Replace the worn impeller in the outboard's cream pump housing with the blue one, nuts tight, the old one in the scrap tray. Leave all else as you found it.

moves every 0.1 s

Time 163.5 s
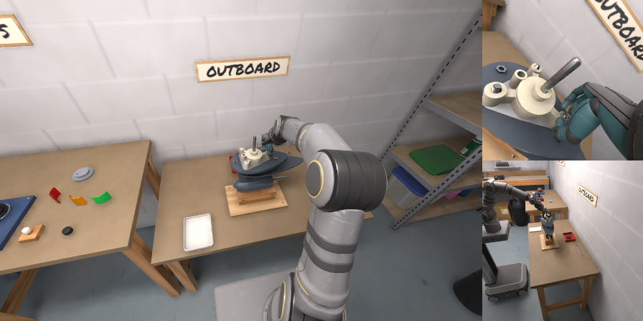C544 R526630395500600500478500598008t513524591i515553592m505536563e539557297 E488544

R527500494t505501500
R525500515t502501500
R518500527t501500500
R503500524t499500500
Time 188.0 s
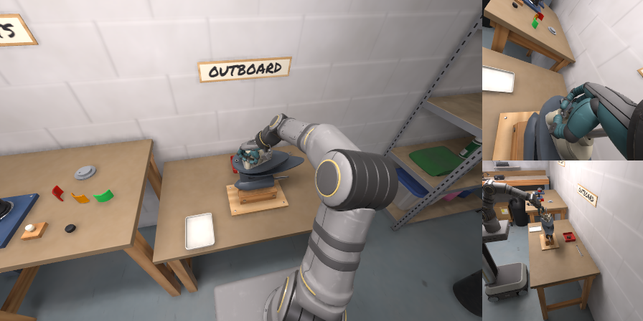C544 R509630385500600501416500554007t516525591i516553591m506537562e545558301 E488544

R480502491
R492498472
R509499472
R519499490t509501499
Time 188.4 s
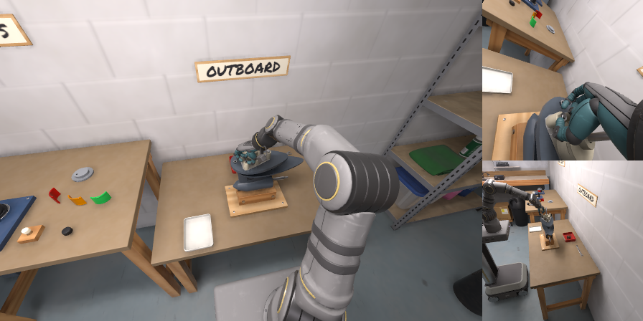C544 R505630379500600500416500554008t512525591i515554592m506537562e542556295 E488544

R523500516
R507500528t501500500
R496500533
R494501526t499500500i498498499
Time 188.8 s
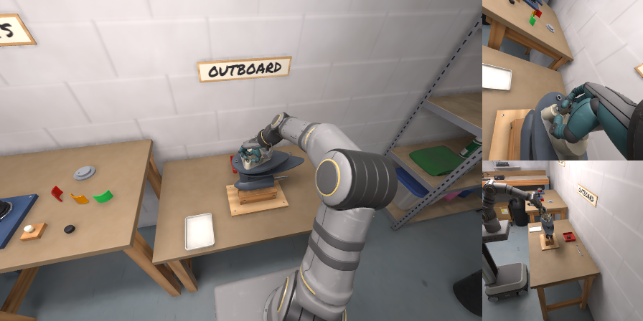C544 R509630385500600500416500554008t515525590i515555592m506537562e544559301 E488544

hold
hold
hold
R500500500
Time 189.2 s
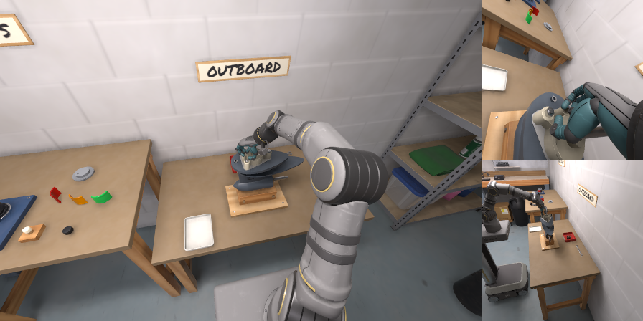C544 R506630387500600500416500554008t514525590i515554591m506537562e544560302 E488544

R498500498
R491500487
R486500476
R497500470
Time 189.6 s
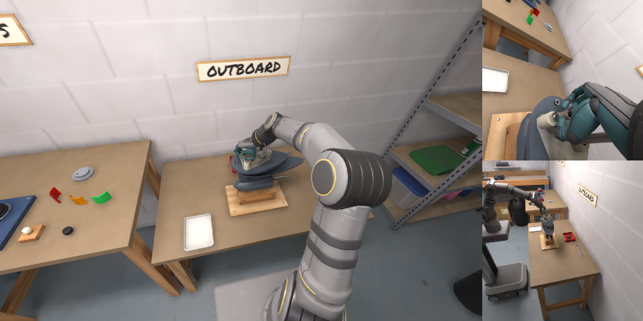C544 R504630383500600501416500555007t506526589i515554591m506537562e542558299 E488544

R510501472t507499501
R520501488t513499501
R523499513
R507500528t501501500
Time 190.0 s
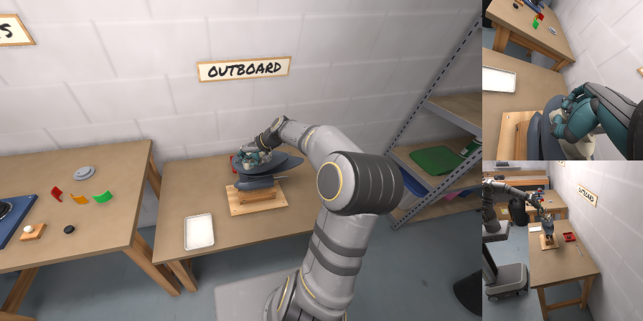C544 R508630380499600499415500553007t516525590i516553591m506537562e544556297 E488544

R494500530i499500501
R487501516i499502502
R479502488t499500500
R493498472
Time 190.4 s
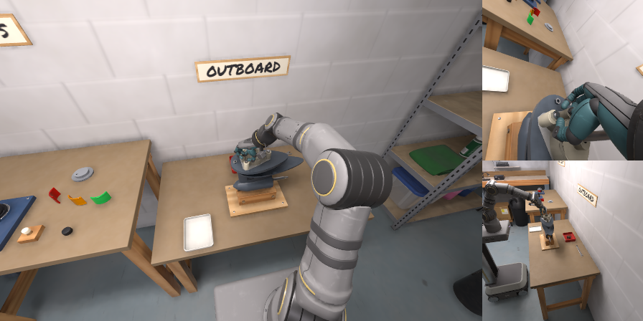C544 R504630383500600501416500554008t507524591i515554592m506537562e542558299 E488544

R508499473
R518500490e508498492
R523500515t504501499
R508500528t501500500
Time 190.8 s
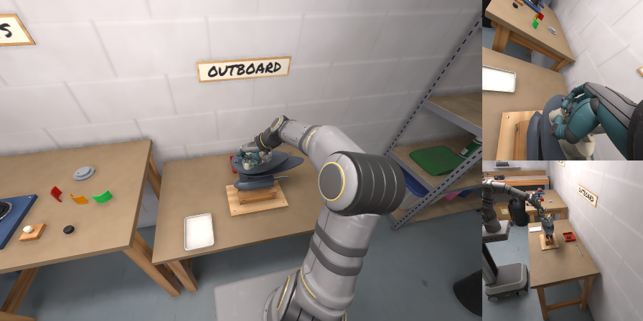C544 R508630381499600499415500553008t515525590i516555592m506537562e545557297 E488544

R496500532i499499500
R493501525i498498499
hold
R496499502
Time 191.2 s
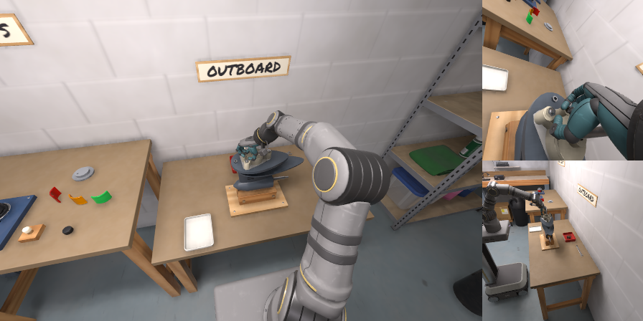C544 R506630387500600500416500554007t515525591i515552591m506537562e545560302 E488544

Ri500502501
hold
Rt499498500i499504501
R502499498i499505500
R505499495501501500500
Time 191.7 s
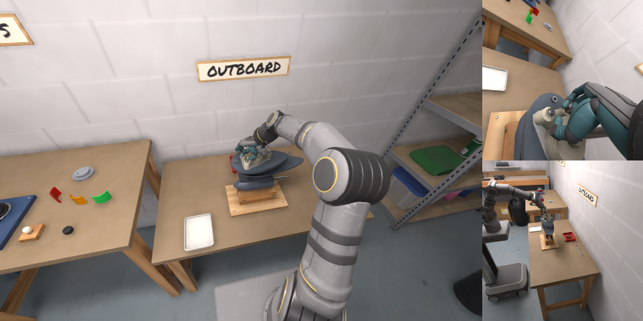C544 R506630387500600500416500554011t514523591i514556592m506537562e544560302 E488544

R505499491t500499500i499503500
R503499488i500499500
R500499489500502500500i500499500
R498500491
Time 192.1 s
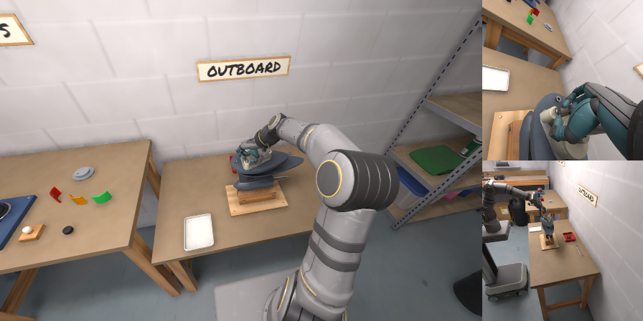C544 R507630383500600501417499556012t514523591i514557592m506537562e544558298 E488544

hold
hold
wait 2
R501500500499501500500t501505500i501495500
R501500499
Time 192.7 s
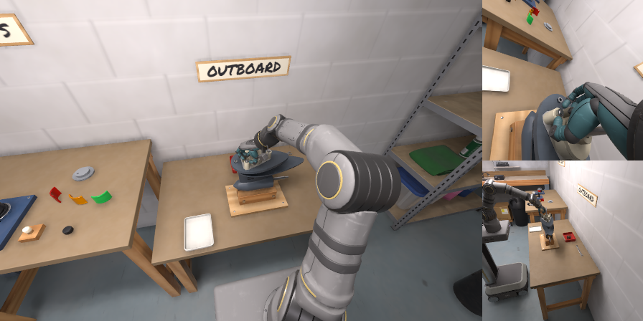C544 R507630382500600501417500556011t514523591i514556592m506537562e544557297 E488544

Rt500504500i500495500
R501500500500501500500i500495500
R501500500500508500500i501495500
R501500500500515500500t500501500i500499500
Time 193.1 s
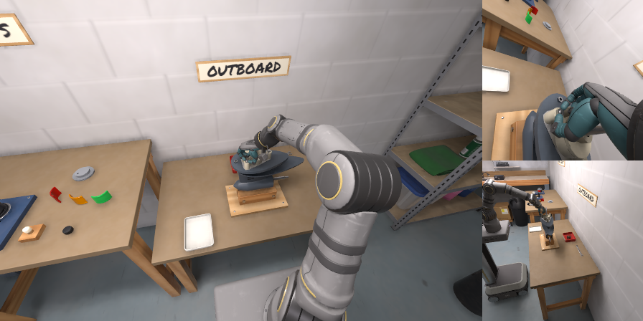C544 R507630382500600500419500559004t515527591i515551592m506537562e543557296 E488544

R501500500500520500500t500502500i500501500
R501499500500522500500t500503500i500501499
R501499500500523500500t500499499i500498499
R500500499500523500500t501509495i502489494m500500499
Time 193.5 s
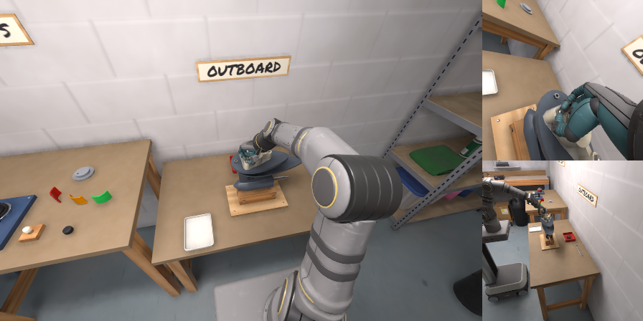C544 R507630382500600500436500577003t514528591i515552592m506537562e540554292 E488544

R500500500500523500500t503518488i504480487m500500497
R501500499500523500500t504524483i506476481
R501500499500523500500m500500497
R501500499500523500500m500500497
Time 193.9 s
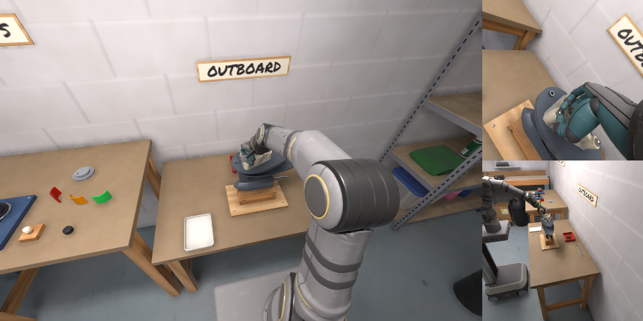C544 R507630382500600500460500592003t512529590i515551592m506537559e536553288 E488544

R501501500500523500500
R501501500500524500500m500500497
R501501499500524500500
R501501499500522500500
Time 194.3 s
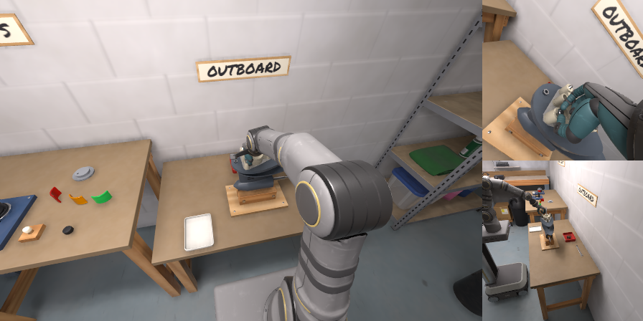C544 R507630382500600500487500599002t511529590i515550592m506537556e532552286 E488544

R500501499500515500500m500500498
R500501499500508500500
hold
Rt508523482i505477482m500501498
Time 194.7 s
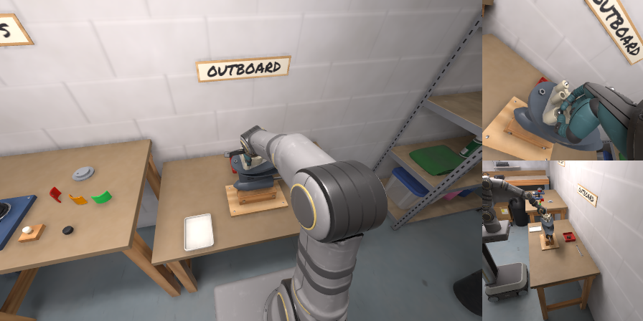C544 R507630381499600500501500600001t511530590i515550592m506537554e531552286 E488544

hold
R500500500500500500500
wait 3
R500500500
hold
hold
Rt508524481i505477482
Rt508523483i504478483
Rt505512493i502488493
Rt500499500i500499500
Ri500501500
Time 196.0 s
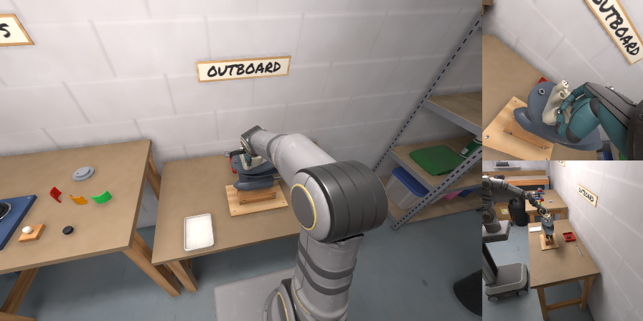C544 R507630382499600501501499600002t512529591i516550592m506538553e531552286 E488544

Rt500498500i500502500
Rt500497500i500503500
Rt500496500i500504500
Rt501492501i499508500m500499504
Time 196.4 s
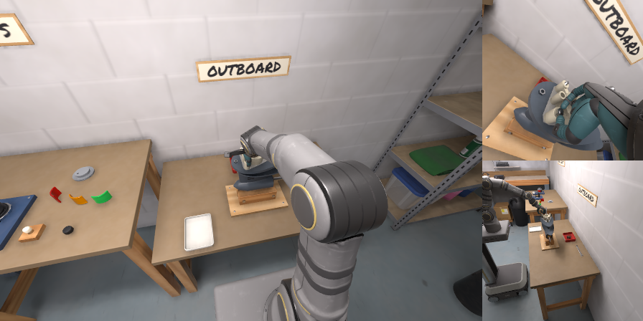C544 R507630381499600500501500600007t512526590i516554592m506538553e531552286 E488544

Ri499506500m500500505
Rt502496500i499503500m500500505
Rm500500505
R500498501m500499504
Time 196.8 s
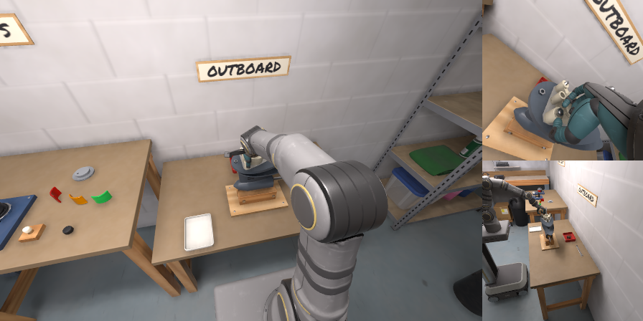C544 R507630381499600500501500600014t513521591i514558592m506537559e531552286 E488544

R500496500m499499504
R499493500499499500500
R498490500499498500500
R496490501500494500500
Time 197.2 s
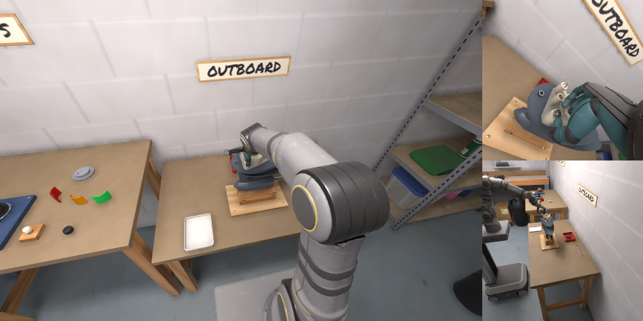C544 R507627381500600500499500600014t514521591i514558592m505536562e531552285 E488544

R493492502500488500500
R490496504500483500500
R487500504500479500500
R485502504500478500500
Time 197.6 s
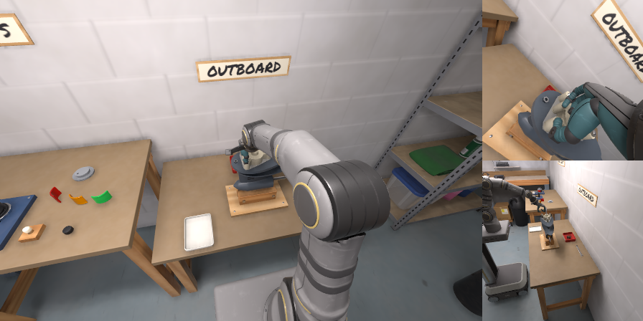C544 R503626382500600500479500598014t514521591i514558592m505536562e532552286 E488544

R485502504500478500500
R486504506500482499500
R488507509
R490511513500501500500
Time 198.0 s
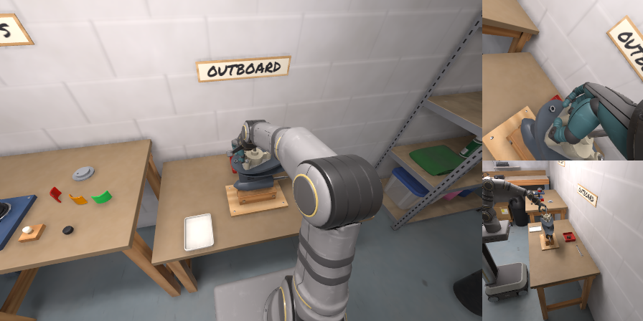C544 R498628384501600500461501592014t514521591i514558592m505536562e533554291 E488544

R493514517500511500500
R495515517500515500500
R496512514501514500500
R498508509501510500500
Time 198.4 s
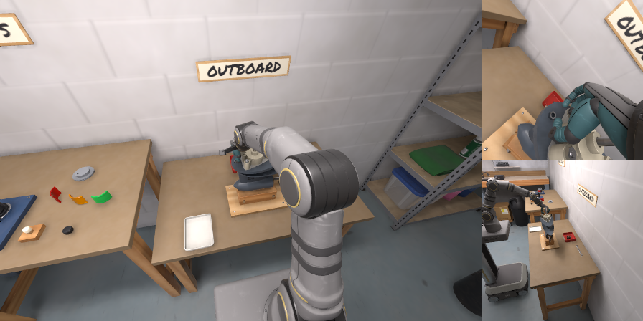C544 R496633390501600500476500597014t514521591i514558592m505536562e529556296 E488544

hold
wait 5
R501500500
hold
hold
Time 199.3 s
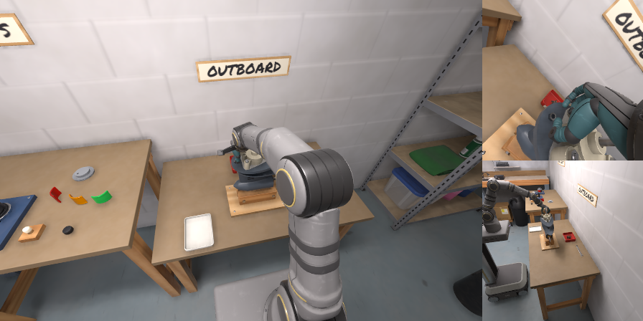C544 R496633390501600500479500598014t514521591i514558592m505536562e528557297 E488544

R502502500
R502505499499500501500
R502510499
R501513499
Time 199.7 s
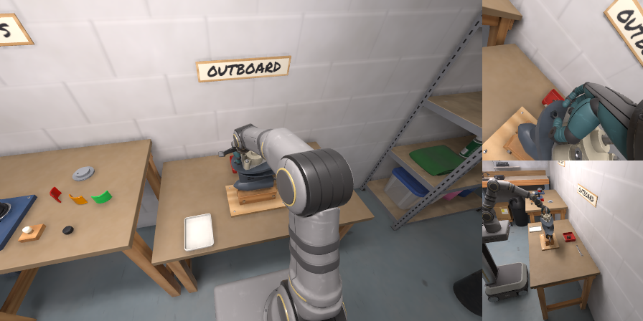C544 R496635390500600499479501598014t514521591i514558592m505536562e528557297 E488544

R501513499
R501511500
R501508500500501500500
R500505500
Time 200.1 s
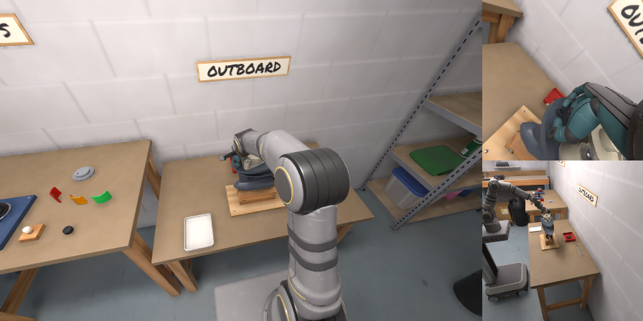C544 R497639390500600499480501598014t514521591i514558592m505536562e527558298 E488544

R500503500
hold
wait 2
Rt501505500i500495501
hold
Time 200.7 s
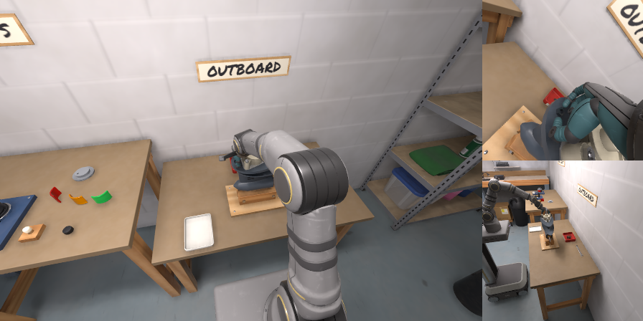C544 R496639390500600500480500598011t514523591i515556591m505536562e527558298 E488544

hold
Ri500495500
Ri500495500
Rt500501500
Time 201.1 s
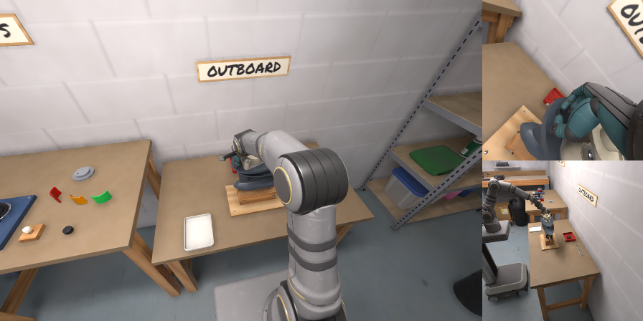C544 R496639390500600500480500598005t515526590i515550591m505536562e527558298 E488544

Rt500502500i500496501
Rt500499500i500499500
Rt500501499i500498499m500500499
Rt500502498m501500497
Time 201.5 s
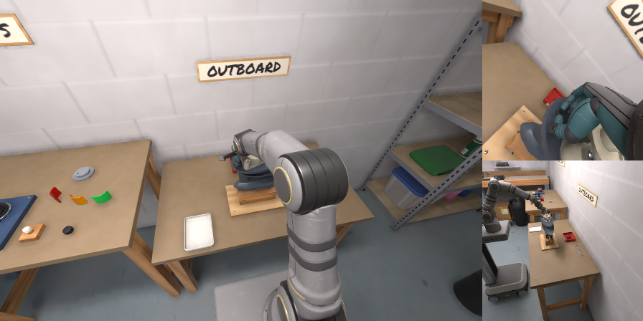C544 R496639390500600500480500598004t514526590i515549591m505536562e527558298 E488544

Rt501504499i501496499
Rm500500497
R500500500m500500497
R500499500
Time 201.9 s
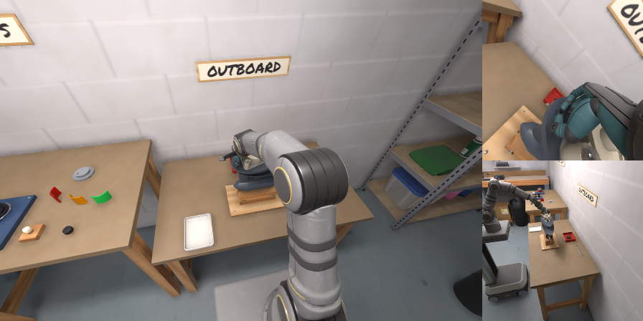C544 R497639390500600500480500598003t515527590i516549591m505536558e527558298 E488544

R500496500m500500497
R500493500500500500500
R501490502500503500500
R501488504500507500500t500504498i500496498m500501498
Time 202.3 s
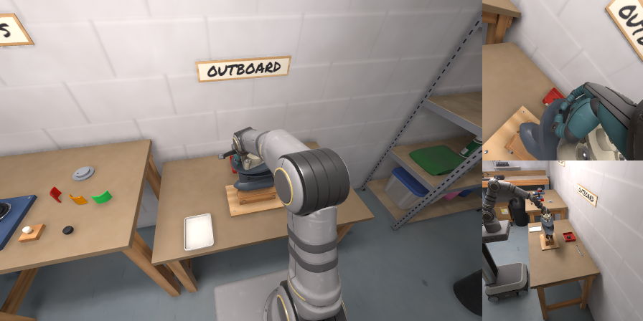C544 R496637390500600499482501598003t515527590i516549591m505536555e527557298 E488544

R501487507500512500500
R501486509500517500500
R501486510500520500500
R501485511501521500500
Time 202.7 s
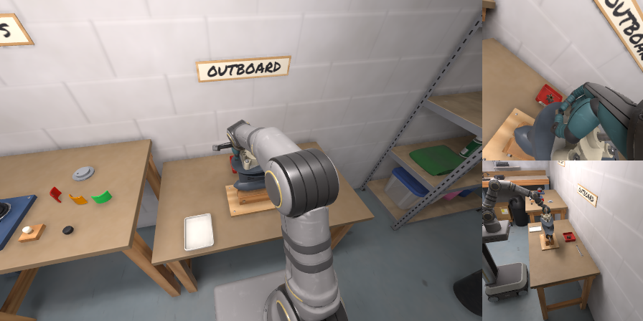C544 R497632393499600499502501600003t515527590i515548591m505537554e524558297 E488544

R502486511501521500500
R503486511500521500500
R505489511500522500500
R508491511500522500500
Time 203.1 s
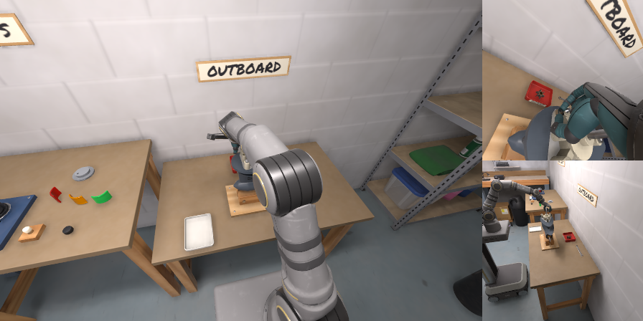C544 R498628397499600500527501596003t515527590i515548591m505537554e519560299 E488544

R511494510500521500500
R514495510500520499500
R513496509500518499500
R511498507500514500500
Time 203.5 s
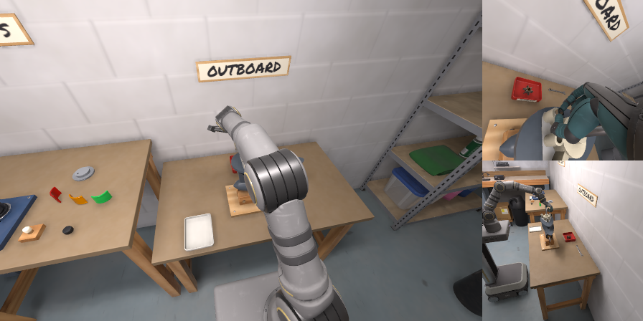C544 R502626400500600500549500587003t515527590i515548591m505537554e516563302 E488544

R507499504500509500500
hold
hold
hold
R501501500
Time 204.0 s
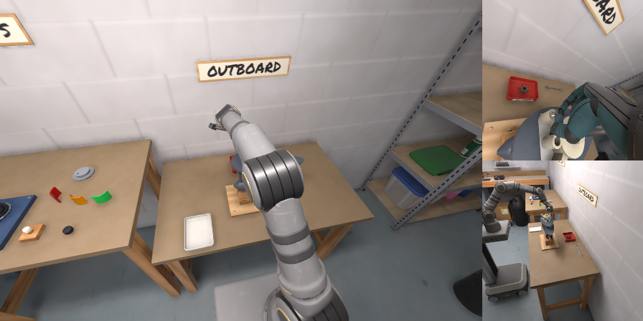C544 R503626401500600500554500584003t515527590i515548591m505537554e515564304 E488544

R501502501
R502504501501501500500
R502506501
R502506501
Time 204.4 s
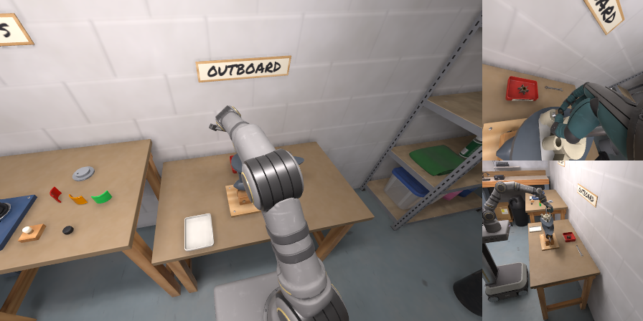C544 R503627401500600500555500584003t515527590i515548591m505537554e515564304 E488544

R501506501
R501505501
hold
hold
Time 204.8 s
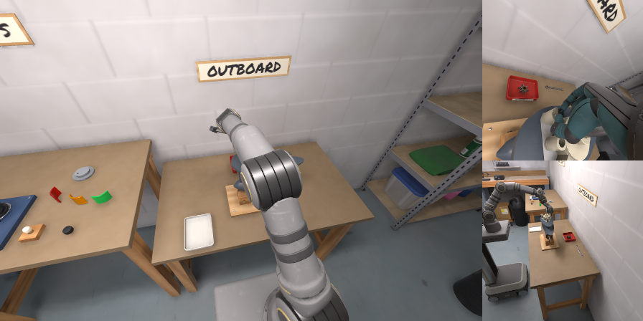C544 R504629401500600501555500584004t515527590i515548591m505537554e514565304 E488544

hold
R499501499t500502499i500498499
R498502499499500500500t500501500i500500501
Rt500499500i500501500
R499501498t500498500i500501500
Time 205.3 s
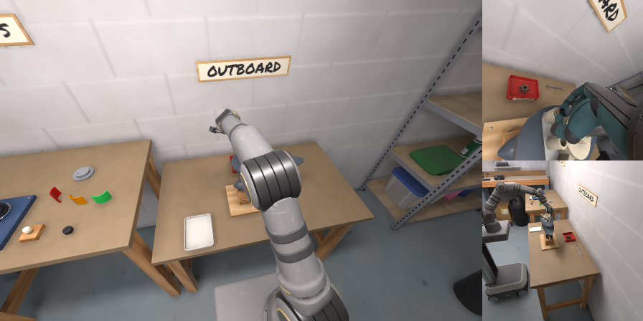C544 R503630401500600500555500584005t514526590i515550592m505537554e514565304 E488544

R503500490t500497500i500502499
R506500483
R513500494t500499500
R514499511
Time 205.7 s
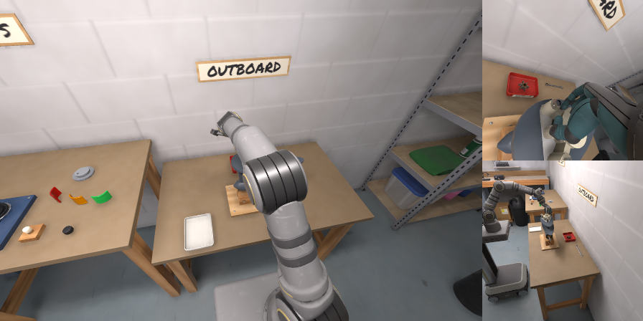C544 R505630398500600500555500584008t514524590i515552591m505537554e515562302 E488544

R501500525t500501500i500501500m500500502
R484500524m500499505
R474500506m500500505
R473500490t506501500m500499504
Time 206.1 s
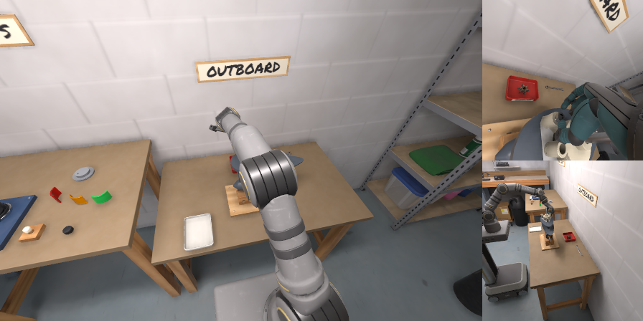C544 R501630403499600500554500584009t509524591i515553591m505537558e513567307 E488544

R490501480m500500502
R516501478m500500502
R528498493m500500502
R531500509
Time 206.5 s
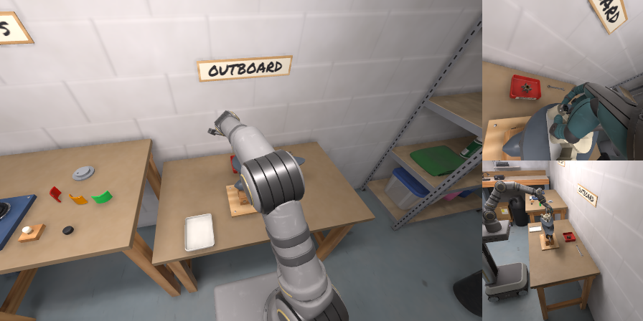C544 R505630398500600499554500584009t515525590i516556592m505537561e515563301 E488544

R514499518
R486499522t499500500
R472501507m500500501
R474500491t505502500
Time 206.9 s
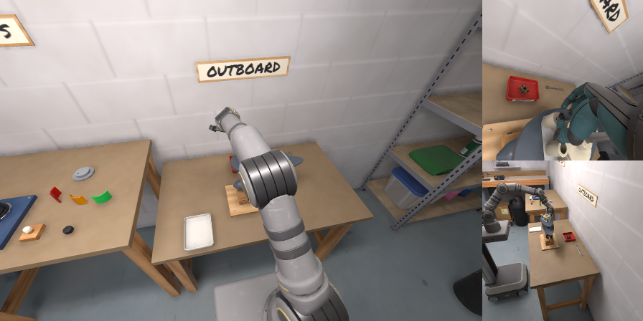C544 R501630403500600500554500584009t510523591i515554592m505536562e513567307 E488544

R492501480t509503499
R517500477500500500500t503501499
R528499493
R531500509t499500500
